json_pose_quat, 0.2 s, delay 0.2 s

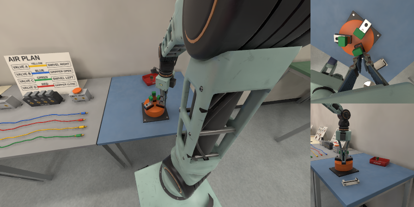R 383 -80 944, 0 0 -100, 66 -75 0, 8. Base. Camera -5 109 1390, 64 -22 -74, -33 -94 0
{"arm": {"position": [0.383, -0.080, 0.944], "rotation": [0.002, -0.937, -0.350, 0.000], "gripper": 0.008}, "base": [0.000, 0.000, 0.000]}

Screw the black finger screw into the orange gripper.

{"arm": {"position": [0.383, -0.080, 0.945], "rotation": [0.001, -0.991, -0.132, 0.000], "gripper": 0.022}}
